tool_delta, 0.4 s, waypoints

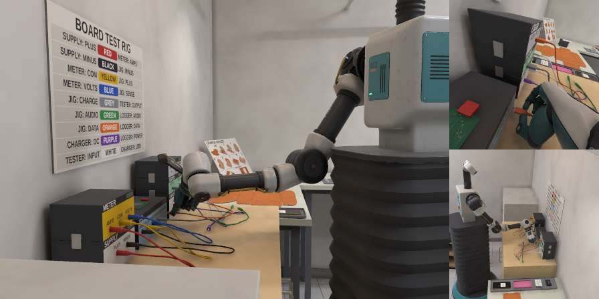R -159 295 1148, -43 90 10, 14 -4 99, 2, tips 18 34 106, 18 57 108, 6 45 63, -10 43 57, -22 42 51. Base. Camera 1198, 0 8 100, 100 1 0

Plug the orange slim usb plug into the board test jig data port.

R504499502500500500498t501509496i502490494m500499501r499500499l501499501 B500500500
